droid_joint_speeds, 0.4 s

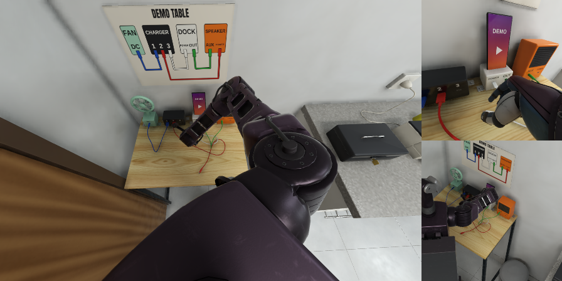R joints 66 39 -123 91 -161 72 6, 504 -253 906, 53 14 -84, 16 -99 -7, 12, tips 12 22 105, 13 57 105, 6 36 62, -9 34 55, -18 33 50. Torso joints 855. Base. Head -42 60. Camera 100 -47 1559, 37 -33 -87, -67 -74 0

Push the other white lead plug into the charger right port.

[0.29, -0.30, -0.89, -0.09, -0.09, -0.32, 0.53, 0.85, 0.000, 0.000, 0.000, 0.000, 0.000, 0.000, 0.000, 0.000, 0.000, 0.000, 0.000, 0.000, 0.000, 0.000, 0.000, 0.006, 0.000, 0.000, 0.000, 0.00, 0.00]
